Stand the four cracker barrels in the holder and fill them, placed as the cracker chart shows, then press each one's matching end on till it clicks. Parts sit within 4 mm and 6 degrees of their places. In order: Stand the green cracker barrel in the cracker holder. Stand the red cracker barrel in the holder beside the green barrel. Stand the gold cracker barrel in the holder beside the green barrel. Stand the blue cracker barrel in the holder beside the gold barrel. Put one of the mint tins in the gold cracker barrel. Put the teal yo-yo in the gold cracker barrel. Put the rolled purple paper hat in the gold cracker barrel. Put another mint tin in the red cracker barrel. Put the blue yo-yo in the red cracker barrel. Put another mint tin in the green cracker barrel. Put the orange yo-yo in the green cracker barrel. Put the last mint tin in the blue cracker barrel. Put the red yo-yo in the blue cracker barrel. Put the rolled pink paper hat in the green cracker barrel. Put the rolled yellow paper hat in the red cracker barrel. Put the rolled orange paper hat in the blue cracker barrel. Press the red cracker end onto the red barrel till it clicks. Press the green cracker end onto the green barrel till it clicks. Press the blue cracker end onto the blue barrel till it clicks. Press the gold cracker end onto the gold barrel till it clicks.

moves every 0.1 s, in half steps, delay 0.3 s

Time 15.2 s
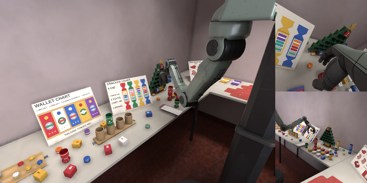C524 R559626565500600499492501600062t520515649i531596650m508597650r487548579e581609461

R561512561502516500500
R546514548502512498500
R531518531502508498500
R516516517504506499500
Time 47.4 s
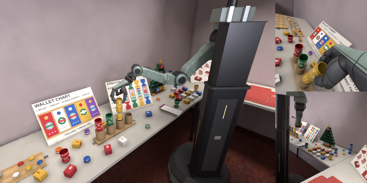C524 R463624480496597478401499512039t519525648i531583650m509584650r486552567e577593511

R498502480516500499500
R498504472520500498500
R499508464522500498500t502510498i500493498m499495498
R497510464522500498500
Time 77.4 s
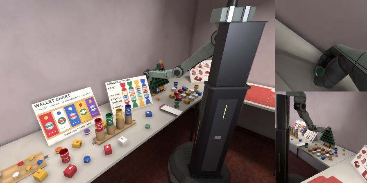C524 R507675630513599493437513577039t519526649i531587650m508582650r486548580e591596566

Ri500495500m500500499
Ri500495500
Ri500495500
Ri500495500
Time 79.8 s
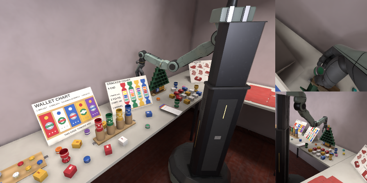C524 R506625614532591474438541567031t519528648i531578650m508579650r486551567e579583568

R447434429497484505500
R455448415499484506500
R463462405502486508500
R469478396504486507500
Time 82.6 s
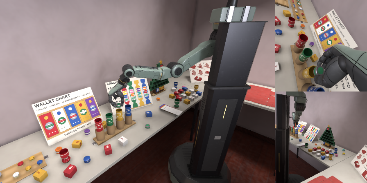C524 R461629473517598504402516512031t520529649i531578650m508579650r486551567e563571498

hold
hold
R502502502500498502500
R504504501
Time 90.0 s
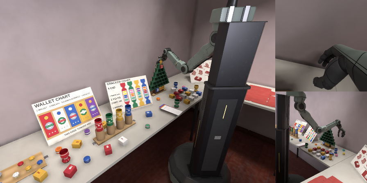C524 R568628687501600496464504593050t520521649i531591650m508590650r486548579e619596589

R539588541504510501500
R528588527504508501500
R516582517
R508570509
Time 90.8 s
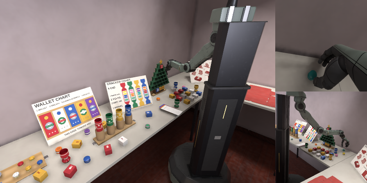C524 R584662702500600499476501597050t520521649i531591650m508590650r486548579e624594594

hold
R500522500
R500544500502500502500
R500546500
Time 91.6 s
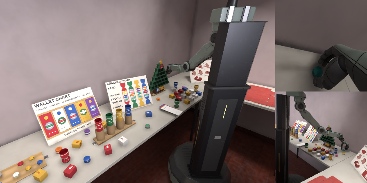C524 R584673702500600500477500597050t520521649i531591650m508590650r486548579e624591596

hold
Rt500502500i500497500m500499500
Rt500505500i500494500m500495500
Ri500494500
Rt499504500i500494500m500495500
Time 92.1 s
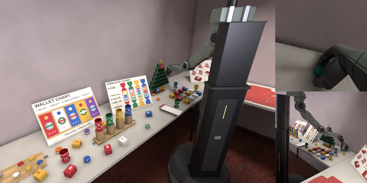C524 R584675702500600501477499597049t520522649i531590650m508590650r486548579e623591596

Rt499504500i500494500m500495500
Rt500504500i500493500m500495500
Rt500504500i500493500m500495500
Rt500500499i499498499m500495500
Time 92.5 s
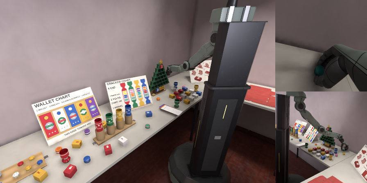C524 R584675702500600501477499597036t519527649i531582650m508584650r486548579e623591596

Rt500503499i499497499m500499500
Rt501508499i499496499m500499499r500500499
Rt501512498i500495499m500498499r500500496
Rt501512498i499494499m500497499
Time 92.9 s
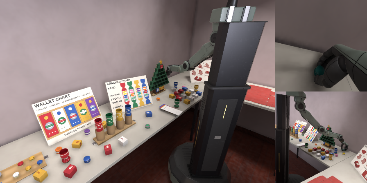C524 R584675702500600501477499597032t519527648i531578650m508579650r486548579e623591596

R500496500i499493498m499495498r500500496
R502474500r500500497
R502450500r500500497
R505434493m500496499r500501497
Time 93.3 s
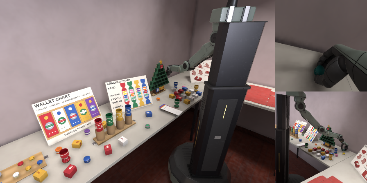C524 R584674702500600501477499597030t519529649i531578650m508580650r486548575e623591596

R507424486500502500500
R512424479498504500500r500501497
R519428472498504498500
R524430465498506498500r500501497
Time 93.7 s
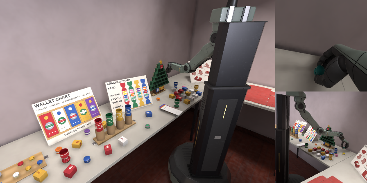C524 R585661701499600501478499597030t519529649i531578650m508580649r486549571e626597591

R529434453498508500500
R535438442498510500500
R544444432498510498500r500502499
R548450423498512498500
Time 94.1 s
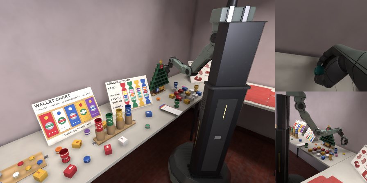C524 R590645693499600501482499598030t519529649i531578650m508580650r486550568e628604583

R553458416498514498500
R554466414496514499500
R558472411496514499500
R557478409496514499500
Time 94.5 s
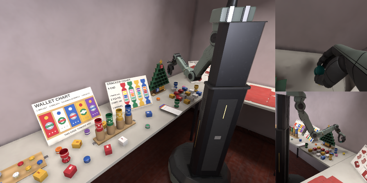C524 R600634676499600502491498600030t519529649i531578650m508580650r486552567e633612571

R557484407498514498500
R557488407498514498500
R557492409496514499500
R556496413495514497500
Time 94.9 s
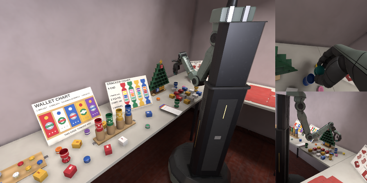C524 R612628656499600502502498600030t519529649i531578650m508580650r486552567e639619556

R549498421496514499500
R543500430498512498500
R531502451498508498500
R512502479
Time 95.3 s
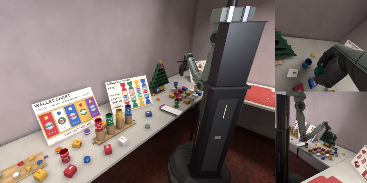C524 R624626636499600501512499599030t519529649i531578650m508580650r486552567e644623541

hold
R500502502
hold
B500500501
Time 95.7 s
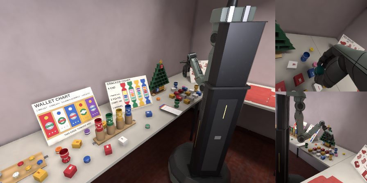C524 R627627630500600500516500599030t519529649i531578650m508580650r486552567e646624535

B499500506
B497500513
B495500520
B494500526
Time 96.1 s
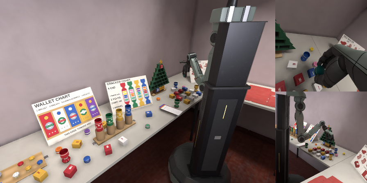C524 R627627629500600500515500599030t519529649i531578650m508580650r486552567e646624535

R498498498t500511498 B492500532
B490500537
B489500543
B489499548
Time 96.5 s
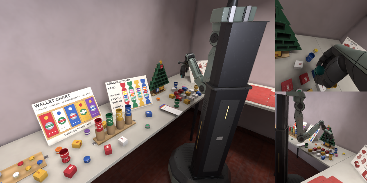C524 R617627625500600500508500600030t519529649i531578650m508580650r486552567e643624532

B488499553
B486499556
B485499559
R500500498 B485499562
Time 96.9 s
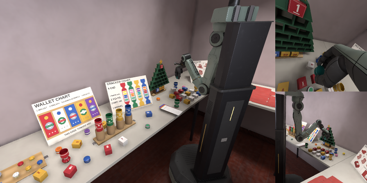C524 R600627614500600500493500600030t519529649i531577650m508580650r486552567e640624526

B484499565
B483499567
B483499567
B484499567
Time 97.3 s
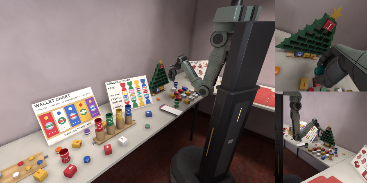C524 R581627596500600500474500597030t519529649i531577650m508580650r486552567e636624517

B484499568
B484499566
B484499564
B485499562
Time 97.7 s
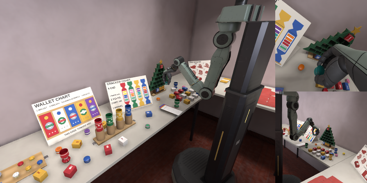C524 R564627573500600500455500589030t518529649i531577650m508580650r486552567e635624507

B485499560
B486499556
B488499551
B489499547
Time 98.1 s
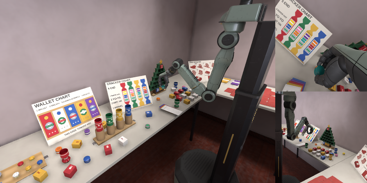C524 R553627548500600500438500579030t518529649i531577650m508580650r486552567e635624498

B489499542
B491499536
B493499530
R500500502 B494499525
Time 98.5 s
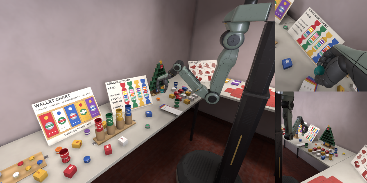C524 R548627529500600500427500569030t518529649i531577650m508580650r486552567e637624491

B495499519
B497500512
R500500502 B499500505
R500500502 B504500506
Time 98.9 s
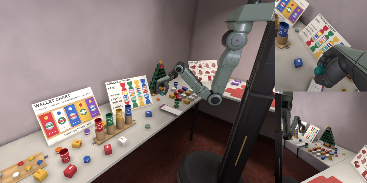C524 R547627518500600500422500563030t518529649i531577650m508580650r486552567e638624487

B511500514
B520500525
B529501537
R494502499 B536501547
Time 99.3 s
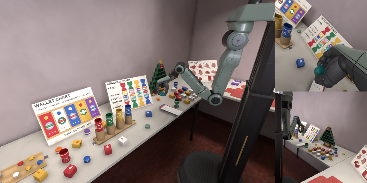C524 R545626516500600500421500561030t518529649i531577650m508580650r486552567e637624487

B542502553
B546502559
B549503563
R500500498t502511498m500495498 B551503564
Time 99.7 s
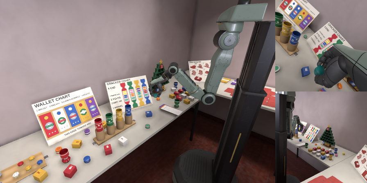C524 R527627507500600500414500550030t518529649i531577650m508580650r486552567e621624490

B551503563
B549503560
B544503555
B539502548
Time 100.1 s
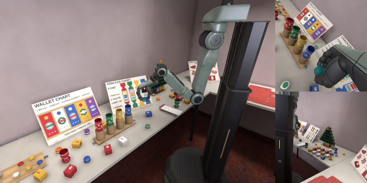C524 R503627490500600500406500533030t519529649i531577650m508580649r486552567e599624491

B532502539
R502498502 B524501530
B516501518
B507501507
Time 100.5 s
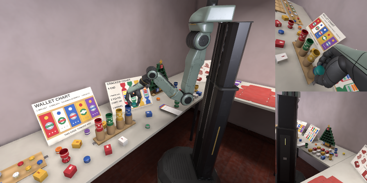C524 R487627473500600500402500518030t519529649i531577650m508579649r486552567e582624489

R503498504
hold
hold
hold
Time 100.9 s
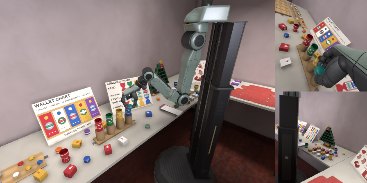C524 R483627469500600500401500515030t519529649i531577650m508579649r486552567e578624488

hold
hold
hold
R482496504500504500500
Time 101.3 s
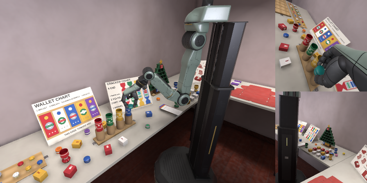C524 R483627469500600500401500515030t519529649i531577650m508579649r486552567e578624488

R460494506500508500500
R438496508500510500500
R427500511500512500500
R429506510500514500500
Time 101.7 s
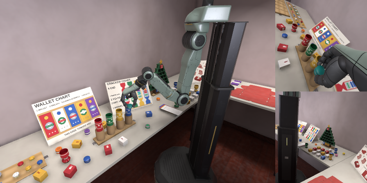C524 R479626470500600500402500518030t519529649i531577650m508579649r486552567e574623487

R440512508500512502500
R462518505500506502500
R482522504500504502500
R494514501
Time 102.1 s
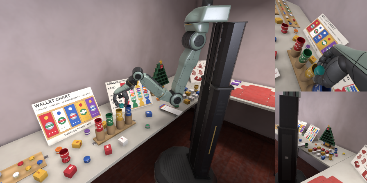C524 R464627472501600500404501527030t519529649i531577650m508579649r486552567e562621485

hold
hold
hold
hold
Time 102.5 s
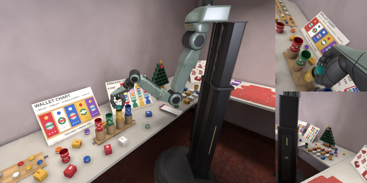C524 R462630473500600500404500529030t519529649i531577650m508579649r486552567e562621485

R502502498
hold
R502500500
hold
hold
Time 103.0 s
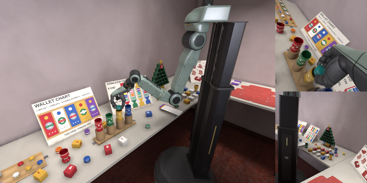C524 R462631473500600500404500529030t519529649i531577650m508579649r486552567e562621485

R498500500
R496502501
R496508501
R498512500
R500516500
R502516500
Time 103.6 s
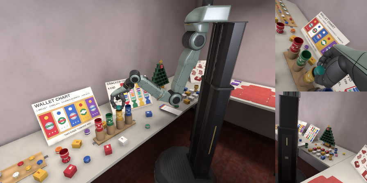C524 R462631473500600500404500529030t519529649i531577650m508579649r486552567e562621485

R502510500
hold
hold
Rt500506499i500497499m500498499
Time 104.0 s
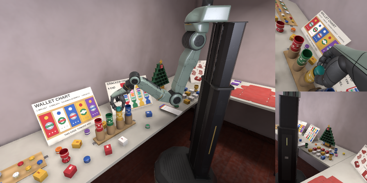C524 R462634473500600500404500529030t519529649i531577650m508579649r486552567e564621485

Rt499500500i500500501m500500501
Rt500499500i500501500m500501500
hold
Rt500499500i500501500m500501500
Ri500502500m500502500
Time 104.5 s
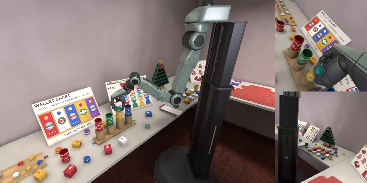C524 R462634473500600500404500529032t519528649i531578651m508580649r486552567e564621485

Rt500496500i500505500m500506500r500500501
Rt500493500i500511500m500511501r500498505
Rt501495500m500511501r500496508
Rt501498500m500506501r500497508
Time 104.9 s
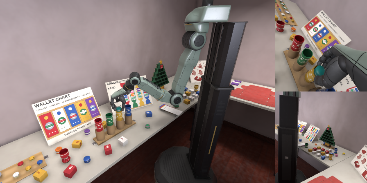C524 R462634473500600500404500529035t519526649i531580650m508581649r486552567e564621486

Rm500501500r500499506
Rm500498500r500500504
Rr500500503
hold
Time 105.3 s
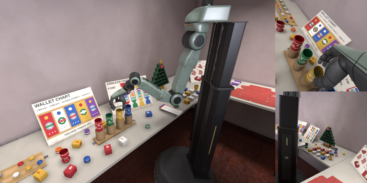C524 R462634473500600500404500529051t520521649i531590651m508593650r486548576e564621486

R496488499
R489468498
R470460494
R438464486
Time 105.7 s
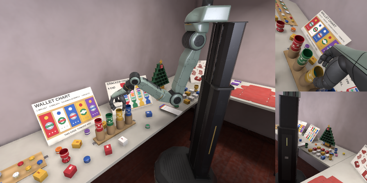C524 R462634473500600500404500529050t520521649i531590651m508591650r486548579e563621485

R413476481
R400488477
R395500476
R395510476
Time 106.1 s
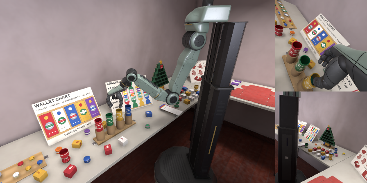C524 R452626471500600500404500529050t520521649i531590651m508591650r486548579e549616482

R400520477500498502500
R404532478
R413544481
R425556482
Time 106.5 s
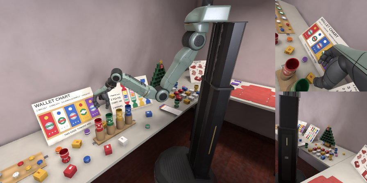C524 R429627466501600500404501529050t520521649i531590651m508591650r486548579e532606478

R436566484
R449576488
R462582491
R475584495
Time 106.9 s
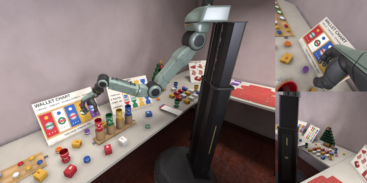C524 R410637462502600500404502528050t520521649i531590651m508591650r486548579e520597476

R483580497
R492568500
R498552498
R502534500
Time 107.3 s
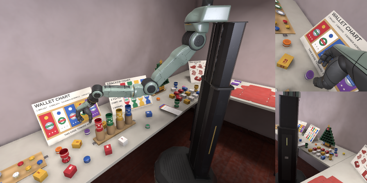C524 R402655460502600500404501528050t520521649i531590651m508591650r486548579e515592475

hold
hold
hold
R500514502
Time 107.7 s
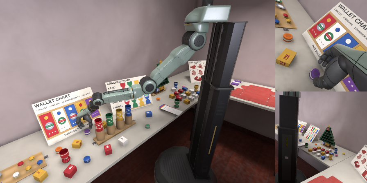C524 R401664460501600500404501528050t520521649i531590651m508591650r486548579e514591474

R499530504
R498536502
R500534500
R502530500
